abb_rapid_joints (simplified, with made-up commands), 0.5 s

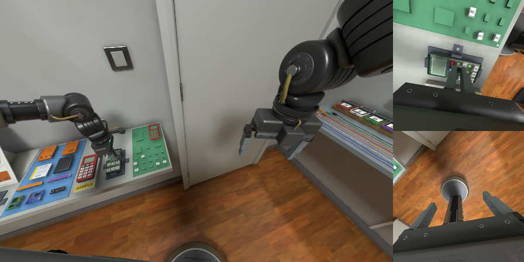R joints 136 27 -97 134 -70 39 -159, 353 -158 320, 0 0 -100, 0 -100 0, 110. L joints 108 56 -126 104 -67 5 -110, 479 433 64, 0 0 -100, -91 -41 0, 10. Torso joints 824. Camera 132 6 595, 72 5 -69, 7 -100 0
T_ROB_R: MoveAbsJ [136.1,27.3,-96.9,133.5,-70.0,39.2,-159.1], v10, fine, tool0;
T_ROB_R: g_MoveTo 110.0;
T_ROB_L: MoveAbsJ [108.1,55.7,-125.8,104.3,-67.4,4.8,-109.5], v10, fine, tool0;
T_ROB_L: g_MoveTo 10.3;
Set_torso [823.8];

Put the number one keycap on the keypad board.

T_ROB_R: MoveAbsJ [136.2,27.3,-96.8,133.5,-70.0,39.2,-159.0], v10, fine, tool0;
T_ROB_L: MoveAbsJ [108.1,59.6,-126.7,103.4,-67.7,4.0,-114.2], v80, fine, tool0;
T_ROB_L: g_MoveTo 6.3;
